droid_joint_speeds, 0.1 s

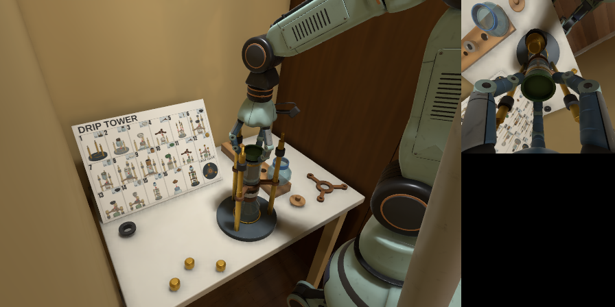R joints -1 -8 123 0 55 -96, 319 9 257, 0 0 -100, -14 99 0, 52, tips 0 -34 146, 30 17 146, -29 17 147. Torso joints 217. Base. Camera 15 539 659, 48 -67 -56, -80 -60 4

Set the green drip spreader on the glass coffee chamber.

[0.00, 0.03, 0.04, 0.00, -0.07, 0.00, 0.74, 0.000, 0.000, 0.000, 0.000, 0.000, 0.000, 0.000, 0.000, 0.000, 0.000, 0.000, 0.000, 0.00]
